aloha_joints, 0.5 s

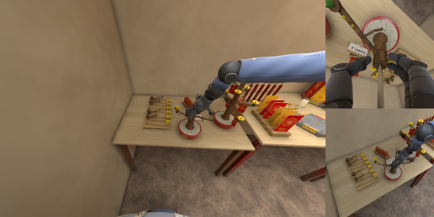R joints 113 49 -115 128 -60 -8 48, 687 -184 199, 31 19 -93, -48 88 2, 44, tips 0 -34 177, 15 32 178, -15 33 178. Torso joints 556. Base. Head 3 41. Camera 140 -2 720, 75 4 -66, 5 -100 0
[1.975, 0.860, -2.012, 2.233, -1.051, -0.143, 0.834, 0.29, 0.000, -0.034, 0.177, 0.015, 0.032, 0.178, -0.015, 0.033, 0.178, 0.556, 0.000, 0.000, 0.000, 0.053, 0.717]

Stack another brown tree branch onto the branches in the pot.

[2.013, 0.884, -1.990, 2.264, -1.084, -0.108, 0.854, 0.43, 0.000, -0.045, 0.177, 0.015, 0.043, 0.178, -0.015, 0.043, 0.178, 0.556, 0.000, 0.000, 0.000, 0.052, 0.717]
